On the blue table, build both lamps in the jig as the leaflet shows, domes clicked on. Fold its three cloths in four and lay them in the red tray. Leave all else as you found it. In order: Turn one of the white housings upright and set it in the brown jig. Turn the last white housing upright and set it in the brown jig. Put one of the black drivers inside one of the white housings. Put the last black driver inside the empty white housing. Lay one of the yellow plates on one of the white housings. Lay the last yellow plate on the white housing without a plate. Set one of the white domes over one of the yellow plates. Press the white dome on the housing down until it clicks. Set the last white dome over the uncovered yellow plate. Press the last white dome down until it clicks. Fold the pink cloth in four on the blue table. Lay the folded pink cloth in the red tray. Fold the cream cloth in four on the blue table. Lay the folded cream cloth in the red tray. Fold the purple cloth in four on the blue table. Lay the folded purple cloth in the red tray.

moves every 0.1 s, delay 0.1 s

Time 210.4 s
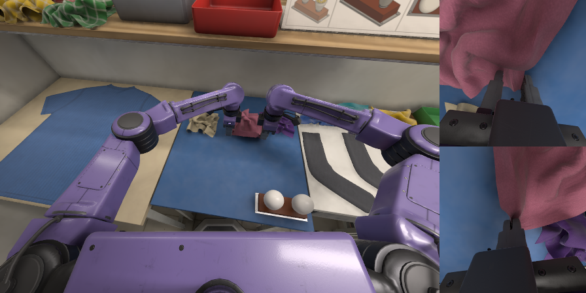C558 R549634349500600500520500598002e610568293 L512640362500600501484501401031e446576310 E500557

hold
hold
L499503499499500500500
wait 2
L500503499499500500497
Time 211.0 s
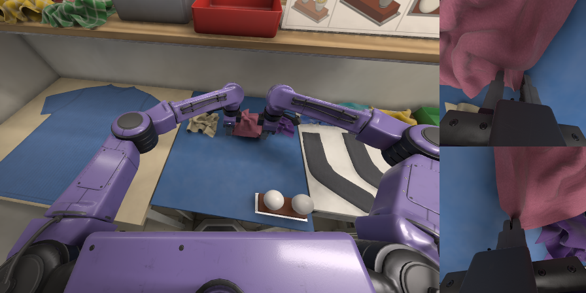C558 R549634349500600500520500598002e610568293 L512640362501600501484501401028e445576310 E500557

hold
L500503499499500500497
hold
L499503500500500500497
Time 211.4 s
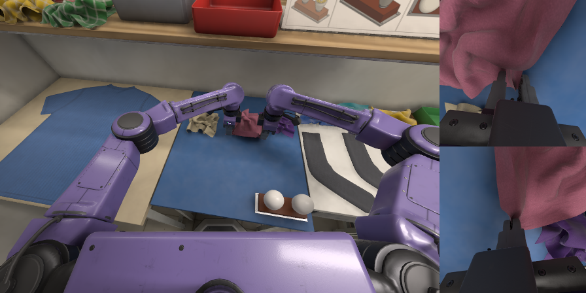C558 R549634349500600500520500598002e610568293 L512640362501600501484501401023e446576310 E500557

hold
hold
hold
L499503500499500501497
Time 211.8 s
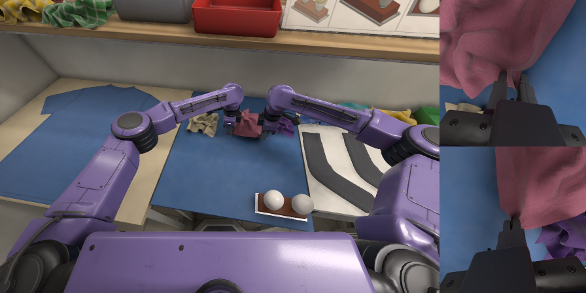C558 R549634349500600500520500598002e610568293 L512640362501600501484501401020e445576310 E500557

hold
L500503499499500500497
hold
L499503499500500500497
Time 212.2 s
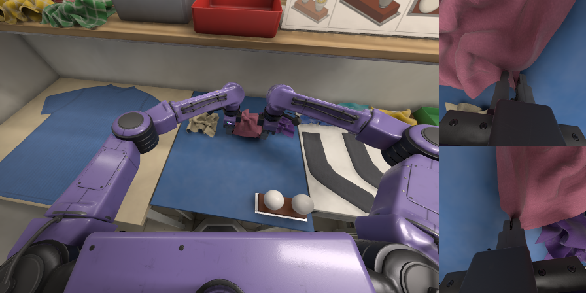C558 R549634349500600500520500598002e610568293 L512640362501600501484501401014e446576310 E500557

hold
L499503499499500500497
L499503500499500500500
L499503500499500500497
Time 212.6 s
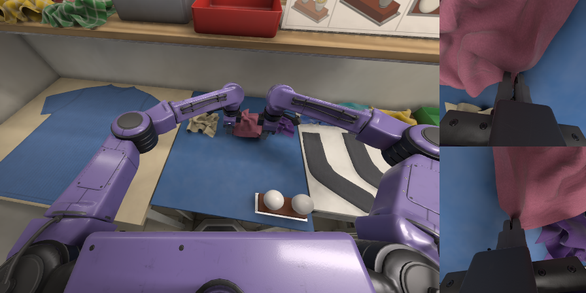C558 R549634349500600500520500598002e610568293 L512640362501600501484501401008e445576310 E500557

hold
hold
hold
L500503499500500500497
L500502499
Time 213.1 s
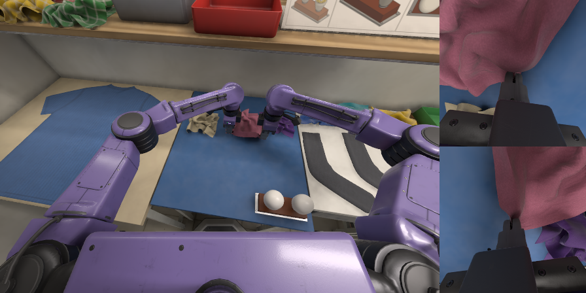C558 R549634349500600500520500598002e610568293 L512640362501600501484501401002e445576310 E500557

L499500499
L499500500499500500507
hold
L500500500
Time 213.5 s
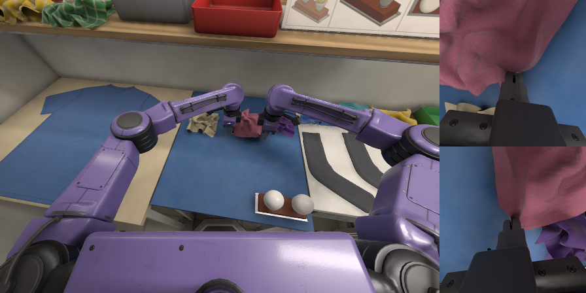C558 R549634349500600500520500598002e610568292 L511640362501600501484501401002e445576310 E500557

hold
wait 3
R498498496500499500500 L498495498e497502501
R495496491 L496489495500501501500
R488493486 L491483491500502501500
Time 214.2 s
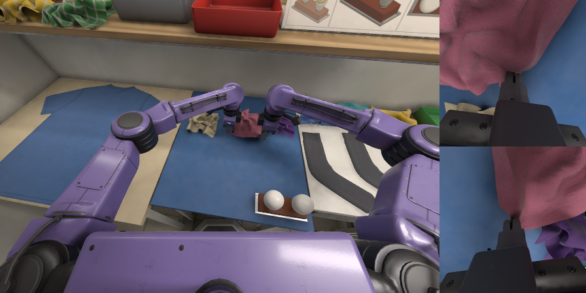C558 R549633348500600500519500598002e611568292 L511639361500600501484501401002e444576310 E500557

R481490482 L486479486
R475487479e495495504 L479479479499502500500
R471485476 L473480474
R469483475 L470481470
